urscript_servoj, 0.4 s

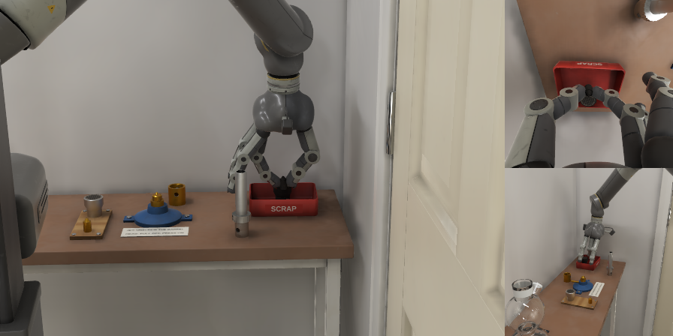R joints 56 50 10 81 -18 52 -143, 510 -496 70, 12 -1 -99, 14 99 0, 7, tips 0 -17 175, 30 94 176, 0 14 178, -30 95 177. Torso joints 746. Camera -972 -257 570, 95 -11 -31, -12 -99 -1
servoj([0.9794, 0.8766, 0.1735, 1.4112, -0.3130, 0.9038, -2.4935])
rq_move(242)
set_thumb([0.000, -0.017, 0.175])
set_index([0.030, 0.094, 0.176])
set_middle([0.000, 0.014, 0.178])
set_ring([-0.030, 0.095, 0.177])
set_torso([0.746])

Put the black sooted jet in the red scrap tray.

servoj([0.9784, 0.8968, 0.1725, 1.4113, -0.3101, 0.8765, -2.4842])
rq_move(255)
set_thumb([0.000, -0.005, 0.170])
set_index([0.030, 0.095, 0.176])
set_middle([0.000, -0.006, 0.169])
